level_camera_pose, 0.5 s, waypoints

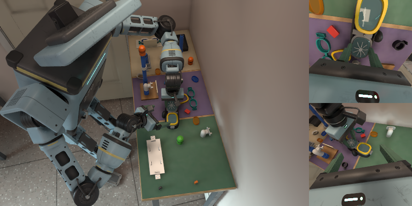R -8 978 594, 64 57 51, 63 0 -78, 110. L 56 1076 717, 0 100 0, -100 0 0, 49. Base. Camera 1122, -3 83 56, 100 3 0
R498744399564557551563500422110 L514769429500600500400500500049 B500500500

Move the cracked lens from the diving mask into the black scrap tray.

L513760448500600500400500500046
